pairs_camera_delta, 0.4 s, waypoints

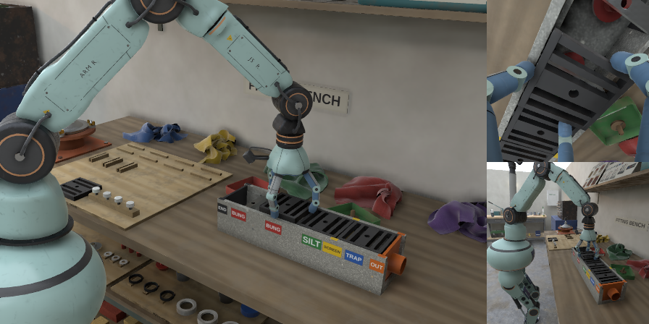R 100 99 1130, -1 92 38, 60 -30 75, 94, tips 0 -47 147, 53 26 147, -53 26 147. Base. Camera 616, 2 -93 -37

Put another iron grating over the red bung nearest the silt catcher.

position x=+0 y=+0 z=+0 rotation rx=+0.1 ry=+0.0 rz=+0.0 grip=+24 thumb thumb_x=+0 thumb_y=-17 thumb_z=+0 index index_x=+8 index_y=+7 index_z=+0 middle middle_x=-8 middle_y=+7 middle_z=+0 | base forward=+0 left=+0 turn_left=+0.0
